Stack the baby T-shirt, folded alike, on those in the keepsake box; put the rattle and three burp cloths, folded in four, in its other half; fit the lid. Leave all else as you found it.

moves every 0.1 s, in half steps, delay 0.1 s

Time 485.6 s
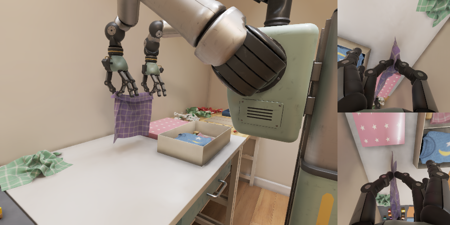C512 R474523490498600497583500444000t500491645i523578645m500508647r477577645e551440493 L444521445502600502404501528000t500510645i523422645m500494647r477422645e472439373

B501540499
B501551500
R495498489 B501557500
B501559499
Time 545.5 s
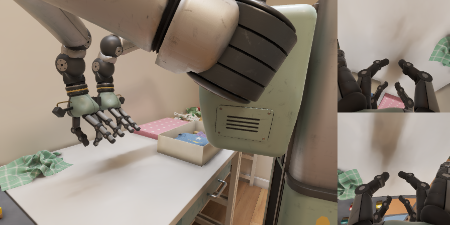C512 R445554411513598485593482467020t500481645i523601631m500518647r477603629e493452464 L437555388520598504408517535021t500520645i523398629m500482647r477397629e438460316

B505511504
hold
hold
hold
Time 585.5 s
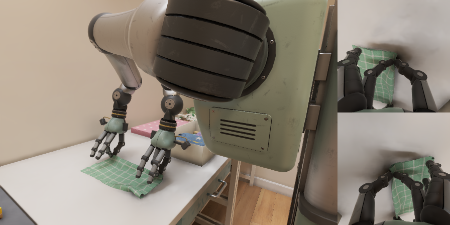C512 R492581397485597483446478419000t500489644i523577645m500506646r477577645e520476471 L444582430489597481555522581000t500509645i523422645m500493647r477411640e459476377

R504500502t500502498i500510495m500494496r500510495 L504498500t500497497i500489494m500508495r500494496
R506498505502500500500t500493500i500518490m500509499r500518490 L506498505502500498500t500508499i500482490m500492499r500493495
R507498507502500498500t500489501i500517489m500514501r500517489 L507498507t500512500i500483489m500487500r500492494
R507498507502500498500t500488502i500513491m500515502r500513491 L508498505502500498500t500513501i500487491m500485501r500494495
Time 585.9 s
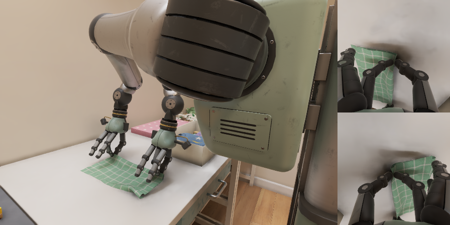C512 R493581399485598484445478419004t500487644i523591638m500509645r477591638e521476472 L445582431489598481555521581004t500512644i523409638m500491645r477406636e459476377

R507498507502500498500t500493501i500509493m500509501r500509493 L508498505502500498500t500508501i500491493m500491501r500494495
R505498507i500506495m500503500r500506495 L506498505502500498500t500503500m500497500r500494495
R504500502502500500500t500499500 L504498502502500498500
R502500500 L502498500
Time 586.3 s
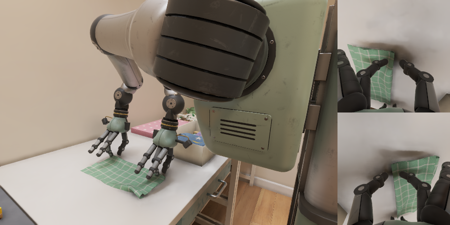C512 R494581401486598485445480419024t500478645i523602630m500520646r477602630e522475473 L446582433491598483555520581025t500522645i523398630m500480646r477399630e460477378

hold
hold
hold
R500490498502498498500t500496500m500504500 L502490496502498500500t500504500m500496500
R500480498504498498500t500493500m500507500 L500480496t500507500m500493500
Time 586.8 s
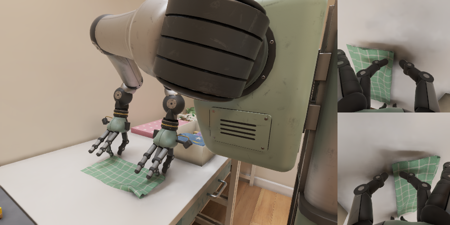C512 R494581401486598486445480419025t500478645i523603629m500520646r477602629e522475473 L446582433491598483555519581024t500522645i523398629m500480646r477398629e459477378

R500468496504498496500 L500468496504498498500
R502462496506496497500 L502462496506496497500
R502468498506490497500 L500468496506490497500
R500478500506486497500e497474488 L501478494506486497500
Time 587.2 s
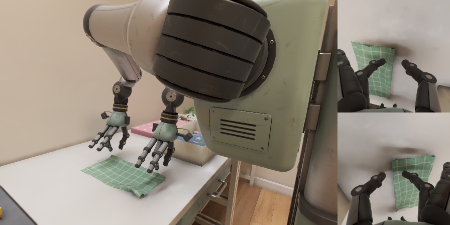C512 R494574401488599489448485416037t500472645i523603629m500527646r477602629e521470471 L446575433493599486553515584037t500528645i523398629m500473646r477398629e457472375

R498488502504482496500e499482492 L499486492506482497500
R496492502502480498500e502490498 L499490488504480496500
R494494503502478500500 L502494482505478494500
R493494505502478500500 L500494480504478496500
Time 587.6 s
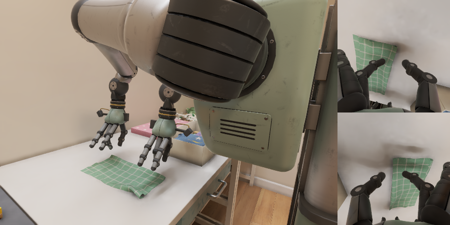C512 R493572401491599490460487409038t500471645i523603629m500527646r477602629e521465469 L446572431497599490541511591038t500528645i523398629m500473646r477398629e452471370

R491496505502478498500 L498494478504478496500
R489496507502478500500 L500494474504478496500
R489496507502478500500 L499496472504478496500
R489496507502478500500 L501496470504478496500
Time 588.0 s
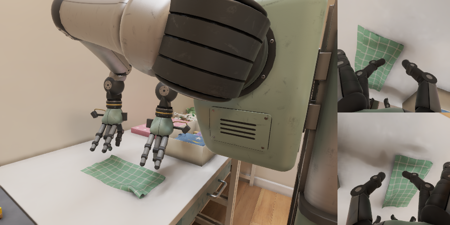C512 R491571403493599490476489404038t500471645i523603629m500527646r477602629e522464469 L446571426501600493524506597038t500528645i523398629m500473646r477398629e445470363

R487496507502478498500 L499496468504478496500
R487496507500478498500 L499496468504478496500
R487498507500478500500 L499496468504478496500
R487498509502478500500 L501496470504478496500
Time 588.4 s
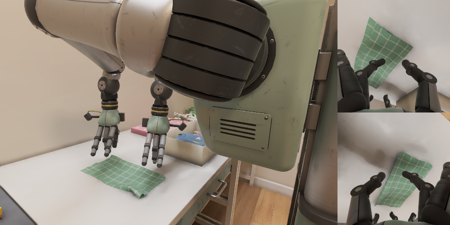C512 R488571405496599490493489401038t500471645i523603629m500527646r477602629e522464469 L446571420505600497507502600038t500528645i523398629m500473646r477398629e438471354

R487498507502478500500 L501498470504478496500
R485498505502480500500e495492491 L501498470504478496500
R485498505502478500500 L501498472504478496500
R485498505502478500500 L500498474504478496500
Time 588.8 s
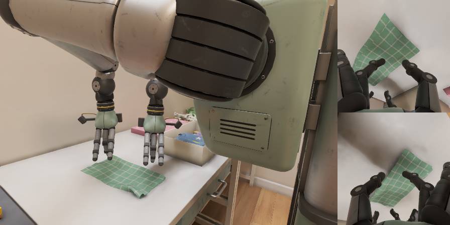C512 R485571407497600490510491401038t500471645i523603629m500527646r477602629e522463468 L446571414508600502490499600038t500528645i523398629m500473646r477398629e432472345

R487498505502478500500 L502498476502478498500
R487498505502478502500 L504500478500478498500
R490498503502478502500 L506500480500478498500
R490500503502478502500 L508498479500476500500
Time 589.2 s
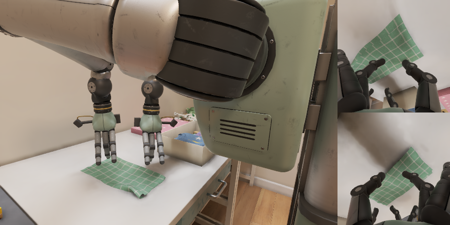C512 R482570408498600491527492404038t500471645i523603629m500527646r477602629e521462467 L446571409509599505473498596038t500528645i523398629m500473646r477398629e429474337

R488500503500478504500 L508498479500476500500
R488500501500478504500 L508500479500478500500
R488500501502478502500 L508502481500478500500
R486500503502476502500e493494491 L510502481500478500500
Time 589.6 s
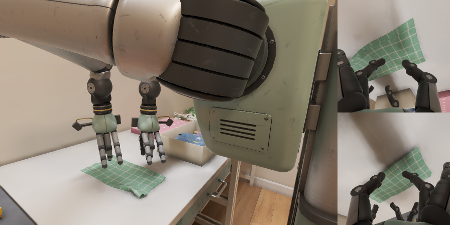C512 R479571409497600491543493410038t500471645i523603629m500527646r477602629e520462467 L448571405508599507457497590038t500528645i523398629m500473646r477398629e427476332

R486502503500476504500e497494494 L512502479500478500500
R488502503500478504500 L512502481500478500500
R486500503502478502500 L514502481498476500500
R485500505502478502500 L512502481498476500500
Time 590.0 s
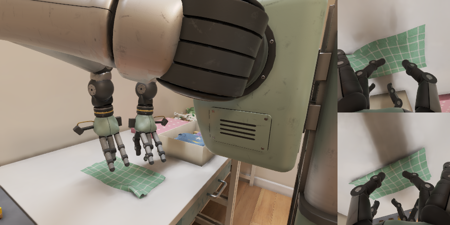C512 R475571410497600491561495421038t500471645i523603629m500527646r477602629e519460464 L450572400507599508439498579038t500528645i523398629m500473646r477398629e425478328

R486502503500478504500 L512502481500478500500
R486502503500476504500 L516502481500478498500
R486504503502476502500 L516504481500478498500
R486502503502478502500 L514504481500478500500
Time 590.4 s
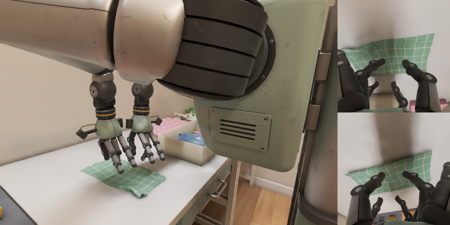C512 R472572411496600491573497431038t500471645i523603629m500527646r477602629e518461464 L453572397506599509428498569038t500528645i523398629m500473646r477398629e424479325

R486502501500482504500 L514504483500480500500
R490502501500484504500 L513502487500482500500
R494502501500488502500 L511502491500488500500
R496500502502492500500 L507502495500492500500
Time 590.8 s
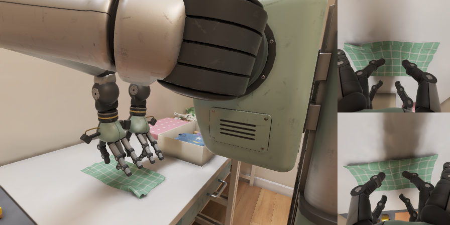C512 R469573411495599491581499442038t500471645i523603629m500527646r477602629e517461463 L455573393505599510418498558038t500528645i523398629m500473646r477398629e423480323

R500500500502496500500 L504500496e502492502
Le502490502
R502498500
hold
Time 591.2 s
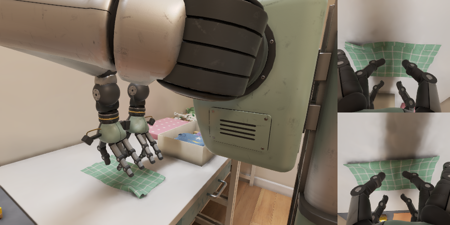C512 R468573411496600492583499444038t500471645i523603629m500527646r477602629e516461462 L456574393505599510417499556038t500528645i523398629m500473646r477398629e424479323

hold
hold
L502498500
R504500500 L502498502
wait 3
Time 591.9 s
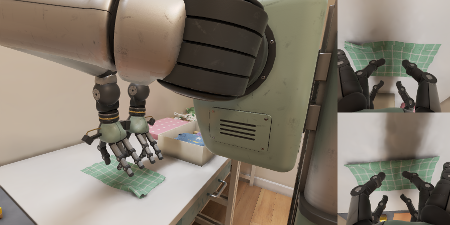C512 R469573412495600492583499444038t500471645i523603629m500527646r477602629e516461462 L456574393505599510417499556038t500528645i523398629m500473646r477398629e424479323

R502502498 L502502498
R500506498 L502508496498500502500
R500512498 L503512494
R500516498 L505516494498498502500
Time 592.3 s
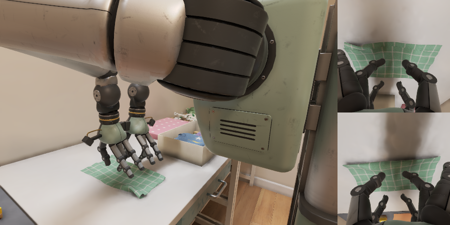C512 R468575411496600492583499444038t500471645i523603629m500527646r477602629e516462462 L456575393504600509417498556038t500528645i523398629m500473646r477398629e424480324

R498520496 L505522494
R498524496 L504526496498500502500
R500522498e487512491 L502524498
R500518500500498500500e489508491 L504518498
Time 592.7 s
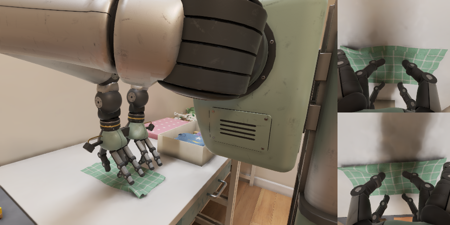C512 R468580411496600492583499444038t500471645i523603629m500527646r477602629e513465461 L456581392503600507417499556038t500528645i523398629m500473646r477398629e424483326

R500512500 L504512498
R500510498 L502508498
L502504500
hold
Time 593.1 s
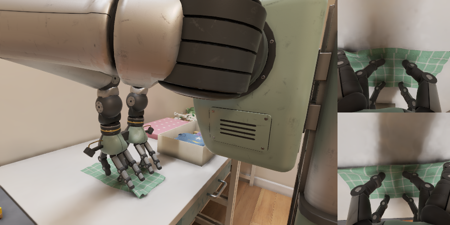C512 R468582411496600492583499445038t500471645i523603629m500527646r477602629e512466461 L456583392503600507417499556038t500528645i523398629m500473646r477398629e424485326

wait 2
R502500498 L500500498
R502502498 L500502500
R502504498 L502504500
R502506500 L502506500
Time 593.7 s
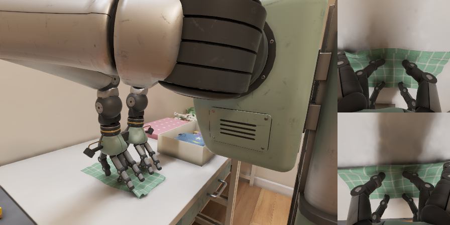C512 R468583411496600492583499445038t500471645i523603629m500527646r477602629e512466461 L456583392503600508417498555038t500528645i523398629m500473646r477398629e424485326

R502506500 L502506500
R502504498 L502506500
R502506498
hold
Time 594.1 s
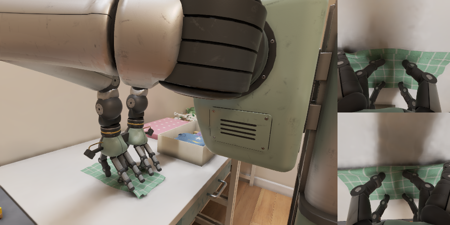C512 R468584411495600492583499445038t500471645i523603629m500527646r477602629e512467461 L456584392503600507417499556037t500528645i523398629m500473646r477398629e424486326

Lm500499501
L502506498
Lt500501500m500499502
Rm500500501
hold
L500506500
Lm500498502
R502504500t500503500m500497500 Lt500497500m500502501
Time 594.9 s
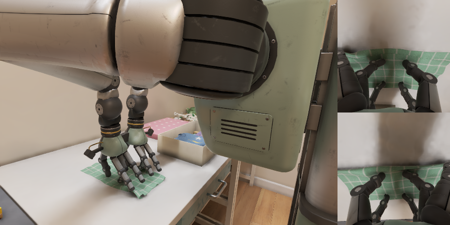C512 R468584411496600492583499445038t500471645i523603629m500527646r477602629e512467461 L456584392504600507417499556038t500529645i523398629m500474646r477398629e424486326

Rt500505500m500495500 Lt500495500m500504500
hold
R502504498t500505500m500495500 L502504498t500495500m500504500
Rt500505500m500496500 L502504498t500496500m500503501
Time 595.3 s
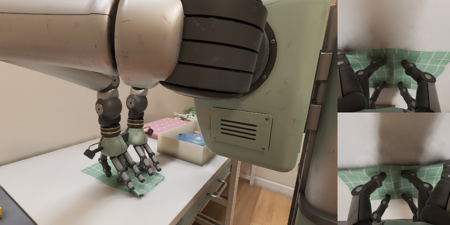C512 R467584411495600492583499445032t500474645i523603629m500523646r477602629e512467461 L456584392504600507417499555031t500525645i523398629m500476646r477398629e424486326

Rm500496500 Lt500496500m500503501
Rt500505500m500496500 Lt500496500m500503501
R504506498t500505500m500496500 L502506498t500496500m500503501
Rt500505500m500496500 Lt500496500m500503501
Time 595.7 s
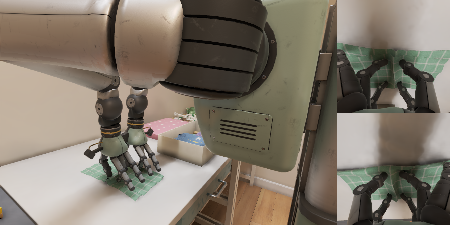C512 R467584411495600492583500444024t500477645i523603629m500519646r477602629e512467461 L456584392503600508417499555023t500521645i523398629m500480646r477398629e424486326

Rt500505500m500496500 Lt500496500m500503501
Rt500505500m500496500 Lt500496501m500503501
Rt500506500m500496500 Lt500496501m500503501
R506506499m500496500 Lt500496500m500503501
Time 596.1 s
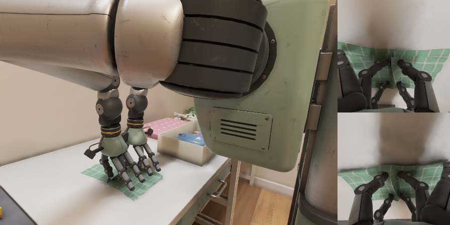C512 R467584411495600492583500444018t500479645i523603629m500515646r477602629e512467460 L456584392503600508417498555015t500517645i523398629m500485646r477398629e424486326

Rt500506499m500495500 Lt500495500m500504501
Rt500506499m500495500 L502506496t500495500m500504501
R506504499t500506500m500495500 Lt500495500m500504500
Rm500495500 L500506498t500494500m500505500
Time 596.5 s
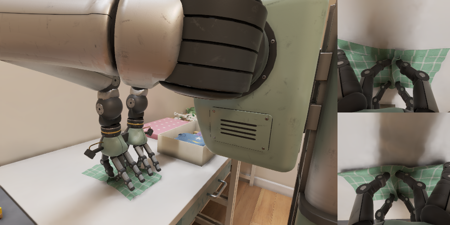C512 R467584411495600492583500445008t500484645i523603629m500510647r477602629e512467461 L456584392503600508417498556007t500513646i523398629m500488647r477398629e424486326

R504506498t500505500m500495500 Lt500496498m500505498
Rt500506500m500494500 L502506496t500491496i500502502m500514495r500502502
Rt500506499m500494499 Lt500486493i500506505m500520490r500506505
Rt500504499m500499499 Lt500485493i500508506m500521489r500508506
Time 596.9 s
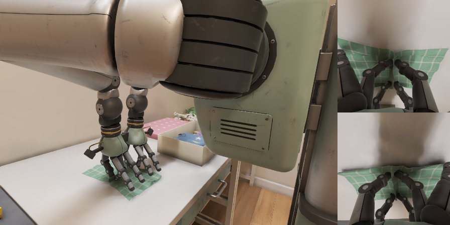C512 R467583410495600492583499445002t500487646i523603629m500507647r477602629e512467461 L456584392503600508417498555000t500510645i523399630m500492646r477399630e424486326

R504506500t500507497i500498502m500490495r500498502 Li500507505r500507505
Rt500512495i500495504m500481491r500496504 L502506498i500506505m500520490r500506505
Rt500516493i500494505m500475487r500494505 Li500507504r500507504
Ri500494505r500494505 L502506496i500507504r500507504
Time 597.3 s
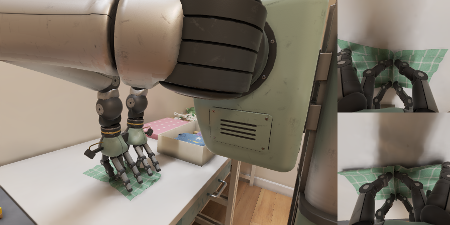C512 R467584410495600492583499445000t500488645i523600632m500506647r477600631e512467461 L456584392503600508417498555000t500510644i523407637m500492645r477407637e424486326

Ri500494505r500494505 Li500507504r500507504
Ri500493505r500494505 Li500507504r500507504
Ri500493504r500493505 Li500507504r500507504
R504506500i500493504 Li500506503r500506503
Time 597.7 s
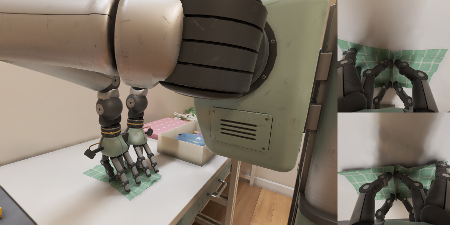C512 R467584410495600492583499445000t500488645i523592637m500505647r477593637e512467461 L456584392503600508417498555000t500510644i523416642m500492645r477416642e424486326

Ri500493504 Li500504502r500504502
Ri500493504r500497502 Li500503501r500503501
Ri500493504r500496502
Ri500493503 L502508496
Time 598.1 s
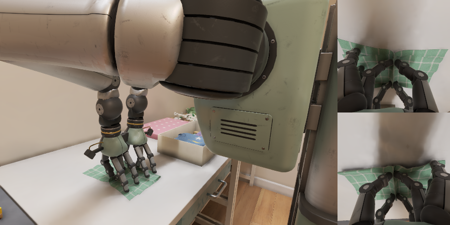C512 R467584410495600492583499445000t500488645i523583642m500505647r477588641e512467461 L456584392503600508417498555000t500510645i523421644m500493645r477422645e424486326

hold
Rr500496502 L502506496
Rr500496502
Rr500496502
Rr500497501
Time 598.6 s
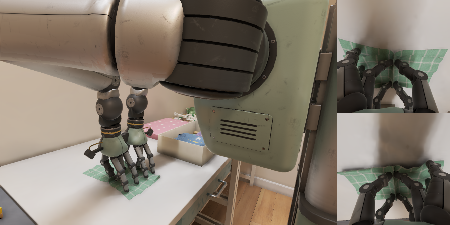C512 R467584410495600492583499445000t500488645i523578645m500505647r477581644e512467461 L456584392503600508417498555000t500510645i523421644m500493645r477422645e424486326

Rr500497501
Rr500497501
R504504500
hold
R504506500
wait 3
R504498500 L502500498
R504490498 L502492496
R504478498502502500500 L502478498500500498500
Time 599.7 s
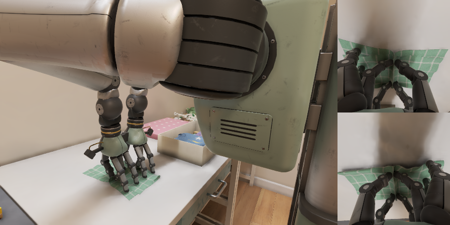C512 R467583411496600492583499445000t500488645i523578645m500505647r477578645e512467461 L456584392503600508417498555000t500510645i523421645m500493645r477422645e424486326

R504466498m500477487 L502464498
R502456498502500500500 L502452498500502498500
R502450498 L504448500e506456499
R504448498 L504448500500500498500e508444497
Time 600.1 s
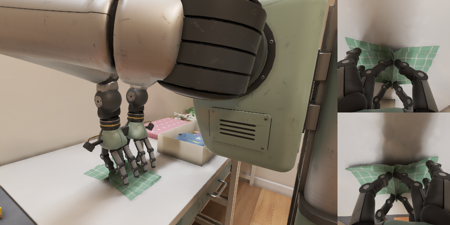C512 R467577410495600493583500444000t500488645i523578645m500505647r477578645e514463461 L456577392505600508417499556000t500510645i523422645m500493645r477422645e424482324

R504446500500500502500 L504446500e507450491
R504446498498500502500 L504446500
R506446499 L504446500502500498500
R506448499498500500500 L502446500
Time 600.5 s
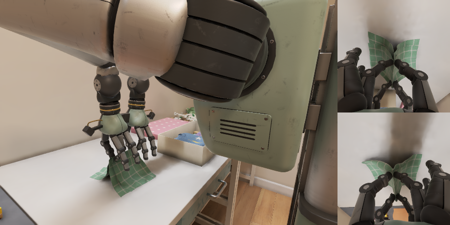C512 R468565410495600492583500444000t500488645i523578645m500505647r477578645e518456461 L457566392506600508417500556000t500510645i523422645m500493645r477422645e425471323

R506448499498500502500e524470502 L502448498e509460489
R508450499 L506450499e515450493
R510450497 L508450499500500498500e513458489
R513450495 L512450497
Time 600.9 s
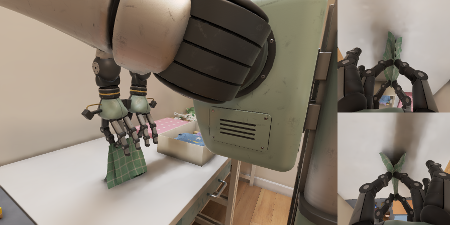C512 R469553410494599491583500444000t500488645i523578645m500505647r477578645e524449462 L457554392506599509417500556000t500510645i523422645m500493645r477422645e427463320

R515450493 L515448493
R521450492 L521448490e513466489
R525450488 L527450489e521452486
R531454487 L531456487e521456488
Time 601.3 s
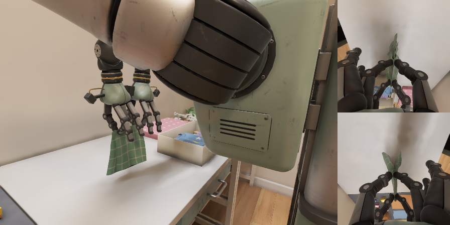C512 R472542409494599491583500444000t500489645i523577645m500505647r477578645e530443462 L460543391507599510417501556000t500510645i523422645m500493645r477422645e430455317

R534458485 L534458485
R534468483 L534466483500500500500
R534476483 L534474481
R538480480 L538480480
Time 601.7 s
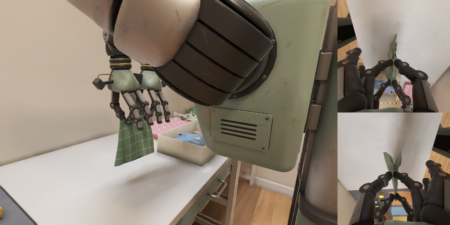C512 R479533405493599491583500444000t500489645i523577645m500505647r477578645e536438462 L467534388507599510417500556000t500510645i523422645m500493645r477422645e434448314

R542482478 L542482478
R540486478e518488500 L541486476
R536490479e514490497 L536490477
R530494483e508494501 L528494483
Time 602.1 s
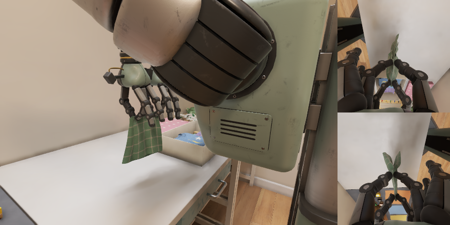C512 R487529401493599491583500444000t500489645i523577645m500505647r477578645e540436462 L475530383507599510417500556000t500510645i523422645m500493645r477422645e435445312

R519498488e504498502 L519498490
R511498495 L511500495
hold
L502498498
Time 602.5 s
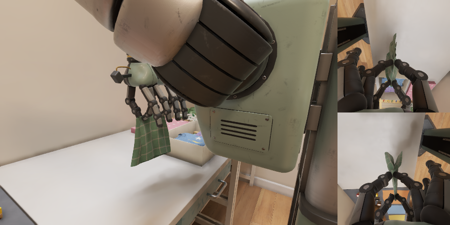C512 R492529398494599491583500444000t500489645i523577645m500505647r477578645e541435462 L480530381507599510417500556000t500510645i523422645m500493645r477422645e436444311

R502500498
R502500498500502500500
hold
hold
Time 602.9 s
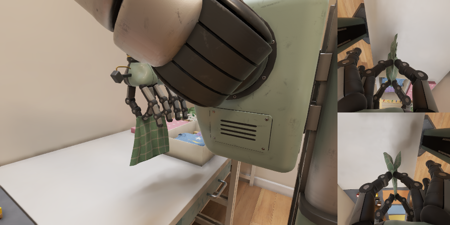C512 R492529398494599491583500444000t500489645i523577645m500505647r477578645e541435462 L480529381507599510417501556000t500510645i523422645m500493645r477422645e436444311

hold
hold
hold
hold
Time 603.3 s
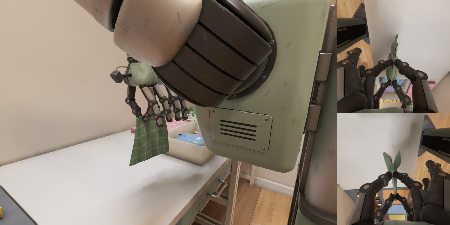C512 R492529398494599491583500444000t500489645i523577645m500505647r477578645e541435462 L480529381507599510417501556000t500510645i523422645m500493645r477422645e436444311

B500499500
B499494500
B497486500
L506498503500500502500 B494477500
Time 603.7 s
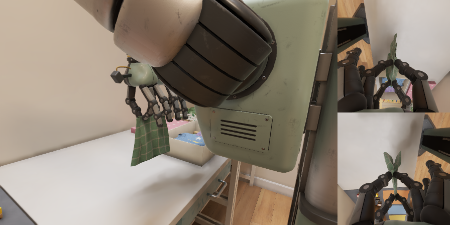C512 R492529399494599491583500444000t500489645i523577645m500505647r477578645e542435463 L480530381508599510417501556000t500510645i523422645m500493645r477422645e436444312

B493470500
B492463499
B490457499
B488451500
